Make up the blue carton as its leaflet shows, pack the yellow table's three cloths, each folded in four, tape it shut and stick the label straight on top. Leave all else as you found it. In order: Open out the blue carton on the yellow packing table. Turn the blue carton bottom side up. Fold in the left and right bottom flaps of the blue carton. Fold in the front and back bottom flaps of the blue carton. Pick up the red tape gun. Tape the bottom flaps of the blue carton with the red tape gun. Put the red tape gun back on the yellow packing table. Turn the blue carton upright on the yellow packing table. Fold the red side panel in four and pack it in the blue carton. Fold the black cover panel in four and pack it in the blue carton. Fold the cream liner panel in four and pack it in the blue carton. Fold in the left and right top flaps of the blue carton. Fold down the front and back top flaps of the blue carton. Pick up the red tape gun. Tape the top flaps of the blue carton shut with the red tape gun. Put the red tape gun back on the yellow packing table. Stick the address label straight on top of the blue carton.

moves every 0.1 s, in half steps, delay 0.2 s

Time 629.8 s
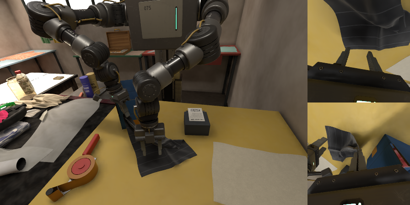C533 R460604384522597489435524572002e396501408 L488624344500598483600500500052e539529375

hold
hold
hold
hold
Le507514500
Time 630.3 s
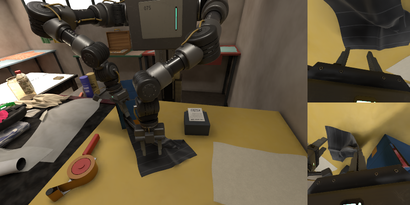C533 R460604384522597488435524572002e396501408 L488624344500598483600500500052e539529375

Le512530504
Le513540507
Le510540510
Le509540511
Le508538513
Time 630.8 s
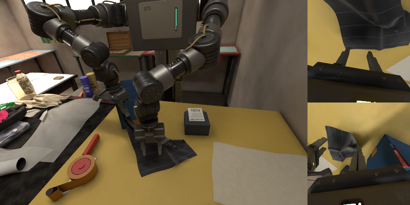C533 R460604384522597488435524572002e396501408 L488624344500599483600500500052e541536377

Le507538515
Le504536515
Le506536516
Le504536518
Le503538520
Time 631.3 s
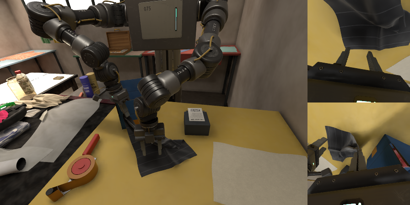C533 R460604384522597488435524572002e396501408 L488624344500599483600500500052e543545380

Le500536520
Le501536523
Le500536524
Le500538527
Le499538529
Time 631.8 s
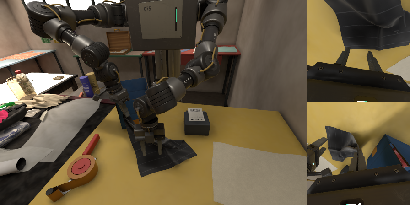C533 R460604384522597488435524572002e396501408 L488624344500599483600500500052e543554386

L495508497497492500500
L488522489496482499500e490514515
L482530484494474498500
L480534483493472500500
L480530483491472499500
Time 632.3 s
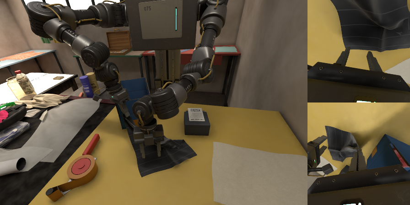C533 R460604384522597488435524572002e396501408 L486628342502598481599500511052e541560390

L482530484491472499500
L483536486494478501500
L488546489496484502500
L496536492497492500500
L498516496
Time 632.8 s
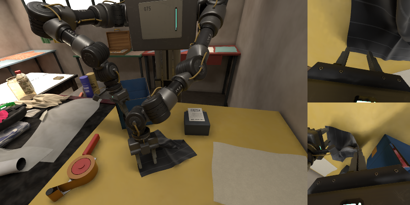C533 R460604384522597488435524572002e396501408 L482638339507597478595500531052e533556392

hold
hold
hold
L500502500
L500506500
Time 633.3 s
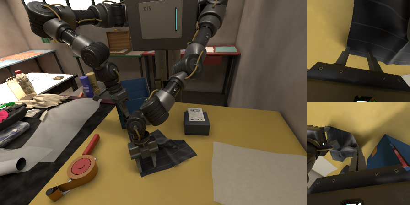C533 R460604384522597488435524572002e396501408 L482640338508597477595500532052e531555393

L501508498
L501508498
L501508498
L501508498
hold
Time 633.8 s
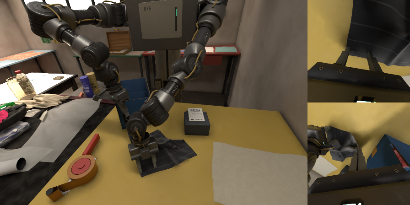C533 R460604384522597488435524572002e396501408 L482641338507597477595500532052e530555393

L501506498
hold
hold
hold
hold
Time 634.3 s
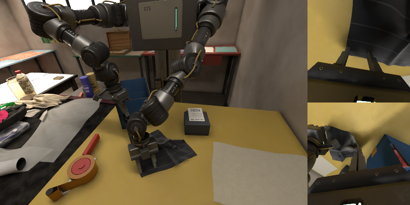C533 R460604384522597488435524572002e396501408 L482641338507597477595500532052e529554393

L502506501500500500490
L502506501500500500490
L503506500500500500490
hold
L503506500500498500493
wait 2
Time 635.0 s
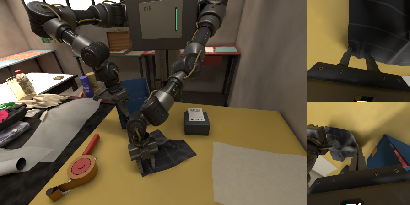C533 R460604384522597488435524572002e396501408 L482641338507597477595500532036e530554393

hold
L502506501500500500492
hold
hold
hold
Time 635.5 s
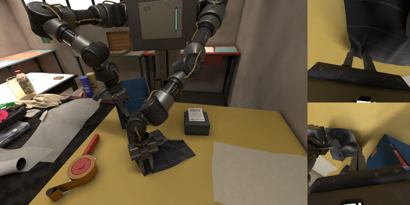C533 R460604384522597488435524572002e396501408 L482641338507597477595501533028e530554393

L503506500500500500492
hold
hold
L504508501501500498503
L504506501501500498493
hold
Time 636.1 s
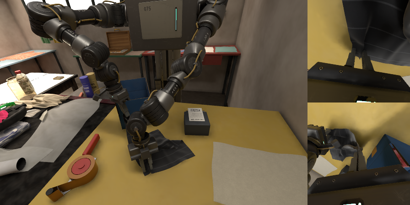C533 R460604384522597488435524572002e396501408 L482641338507597477595501532020e529554393

L503506500500500500490
L503508500500500500490
L503506500500500500490
hold
hold
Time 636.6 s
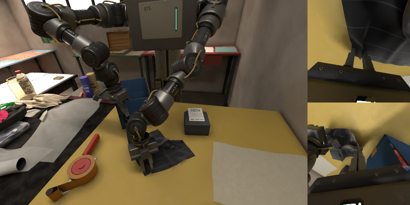C533 R460604384522597488435524572002e396501408 L482641338507597477595500532023e529554393

hold
L503506502500500500495
hold
hold
L503508500
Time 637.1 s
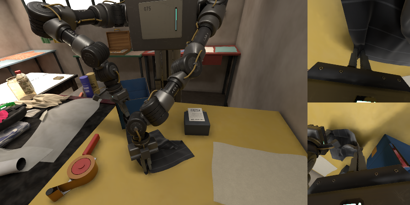C533 R460604384522597488435524572002e396501408 L482641338507597477595501532007e530555393

L503508500501500498495
L504506501
hold
hold
hold
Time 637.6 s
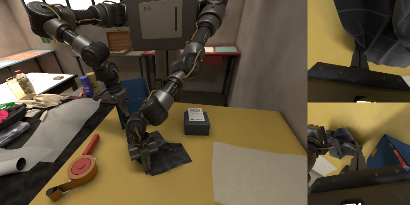C533 R460604384522597488435524572002e396501408 L482641338508597477595500532003e529554393

hold
hold
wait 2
Le488486499
Le480474498
Le471470499
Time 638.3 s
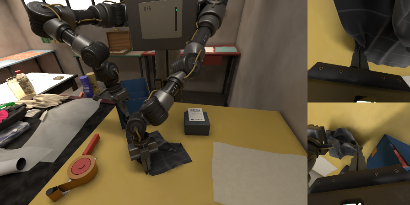C533 R460604384522597488435524572002e396501408 L482641338507597477595500532003e529553393

Le469470502
R500494497499496502500 L504492501502498501500
R499482494499488504500 L505470503503496502500
R499472494498482506500 L510454503506494502500
R502470494500480507500 L514448505506494502500
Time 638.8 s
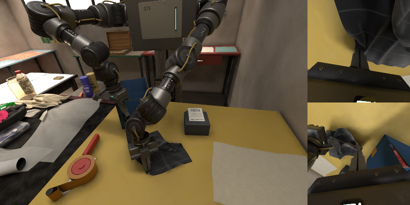C533 R460603383522597489432523570002e397500408 L482639338507597478594501533003e526547391

R500474490498478506500 L516450502505492503500
R497478488498472506500 L518456498503488502500
R497480483495468507500 L522462496503486502500
R498482482495466507500 L525466496502486504500
R497484480497464508500 L529468494502486504500
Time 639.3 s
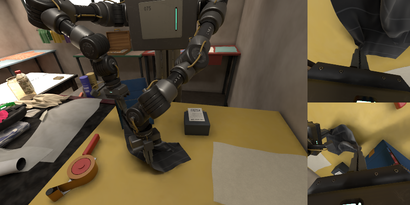C533 R459596380518598491417520552002e400493406 L486627338506598481591502541003e534546385

R498482479496466509500e520474492 L529470494502486504500
R497484480494466508500e519472494 L526470494502484504500
R495484479495466507500 L526470494500484503500
R497486483497470505500 L521474495502488501500
R499488487497478505500 L515480496502492501500
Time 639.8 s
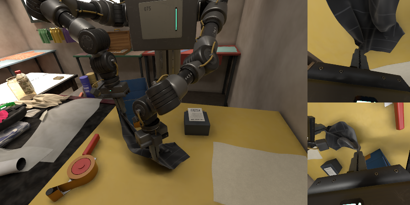C533 R459592375514599492404516524002e404487405 L493619336505598483585505552003e541546381

R497492490498484503500 L508484496500494503500
R497494493498486503500 L496482495497496505500e507466480
R499494494498486503500 L504486498499494502500e509434467
R498490489498482503500 L524484500503490500500e517436466
R497486483498474506500 L536480498507486500500e524454473
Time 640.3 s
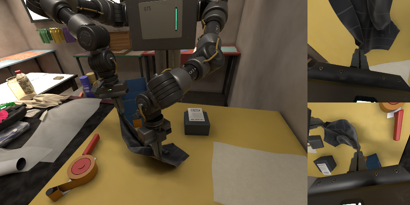C533 R458590372512599492401513508002e407484404 L494614335504598482582507557003e544539377

R498482479497468508500 L531472495505486503500e527460475
R500484480497466508500e510496497 L529470494502486504500e531460478
R498484479495466507500e505500496 L529470494502486504500e534460477
R496484478495466507500 L526470494503486502500e532464483
R496484475495466507500 L524470490503484502500e527470487
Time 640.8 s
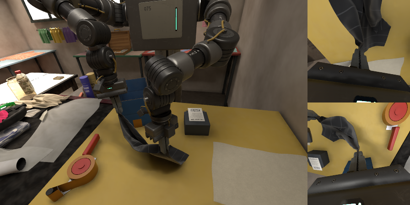C533 R458586368509599493402508481002e410482403 L502608334503599485574507567003e552529371

R498484472497466508500 L528470485502484504500e527474487
R501484468497466508500e522492494 L528472481502484504500e527474490
R502484467500466507500e517502493 L528472478502484504500e523474492
R501486468500466507500e519504491 L527474480502482504500e523476492
R498488469498466506500e526496491 L527472480500482503500e526478494
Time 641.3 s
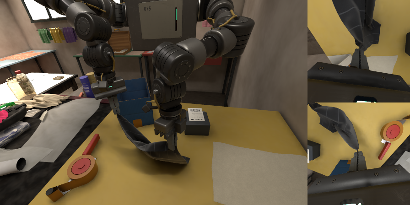C533 R457582360505600492412501452002e415480402 L509601330502599488564508576003e558522368

R498486469498468506500 L527474480500484503500e522478494
R499484467498468506500 L528470478501484506500e521476491
R499484467499466509500e523502492 L528472478501482506500e522478494
R500486466499466509500e523506492 L528472478502482504500e520478497
R499486467500466507500 L527472480502482504500e516480494
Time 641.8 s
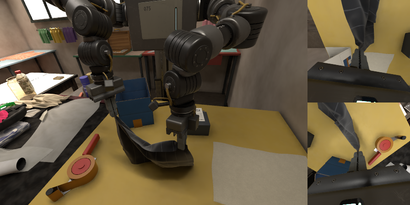C533 R457578352502600492430496429002e421479400 L516594325500599489551510585003e564516366

R497486466498466506500 L527474480502484504500e518480496
R500484466498466506500e525504493 L525472479499484504500e520476497
R499484467498468506500e526508491 L528472478499482504500e518476496
R501488468500468507500e527508493 L527472480502482504500e516478499
R499486467497466508500e529506491 L527472480502484504500e514476498
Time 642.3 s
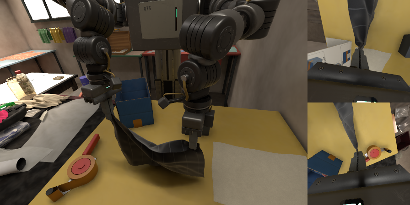C533 R457574342498600492457492410002e428479398 L524586319498599490536510593003e569510365

R500490476498474506500e522506494 L522480484500488503500e511480498
R499494487 L511490491
L500496500500498500500
L499498502
hold
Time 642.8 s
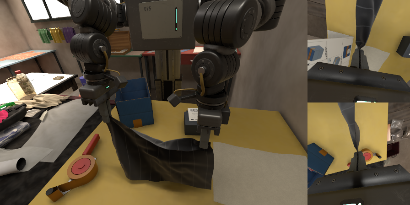C533 R457573338496599490470490405002e433480397 L527583316497599490529510595003e571506365

hold
hold
hold
hold
hold
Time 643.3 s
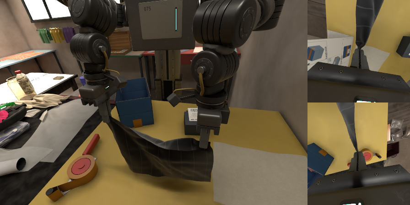C533 R457573338496599490470490405002e433480397 L527583316497599490529510595003e571506365

hold
hold
hold
hold
hold
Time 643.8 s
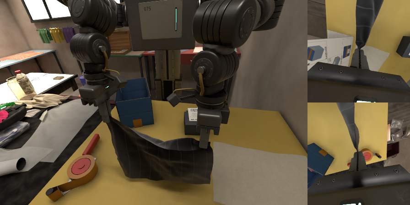C533 R457573338496599490470490405002e433480397 L527583316497599490529510595003e571506365

hold
hold
hold
hold
hold
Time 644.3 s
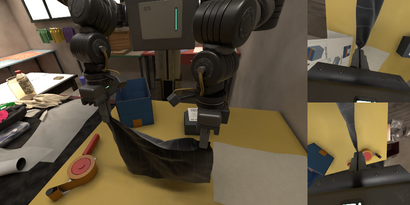C533 R457573338496599490470490405002e433480397 L527583316497599490529510595003e571506365

hold
hold
hold
hold
hold
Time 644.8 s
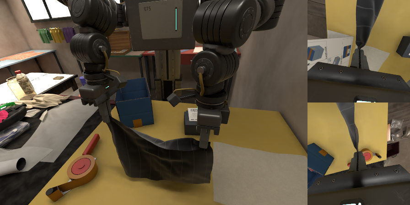C533 R457573338496599490470490405002e433480397 L527583316497599490529510595003e571506365

hold
hold
hold
hold
hold
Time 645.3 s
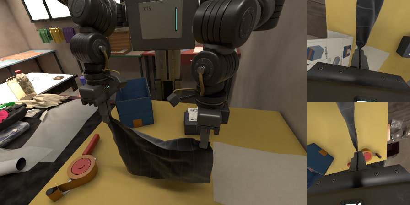C533 R457573338496599490470490405002e433480397 L527583316497599490529510595003e571506365

hold
hold
hold
hold
hold
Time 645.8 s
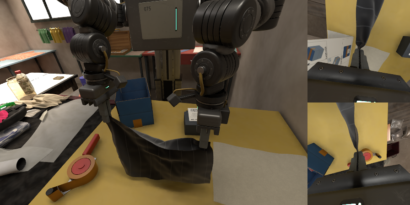C533 R457573338496599490470490405002e433480397 L527583316497599490529510595003e571506365

hold
hold
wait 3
R495514504 L502514501
R490530507 L502530504e504504501
R488538513 L503538507e507504500
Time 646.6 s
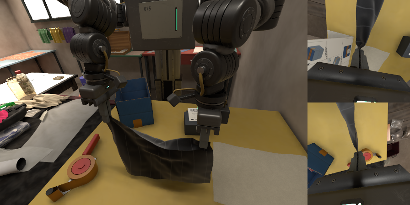C533 R457573338496599490470489405002e432481397 L527583316497599490529510595003e571507365

R491534516 L505532511e514498500
R498528523503500500500 L509528519e521500498
R505520528 L510522527503500500500e520496500
R509518536504498498500 L513518534e522494496
R512518538 L512516538503500500500e526488499
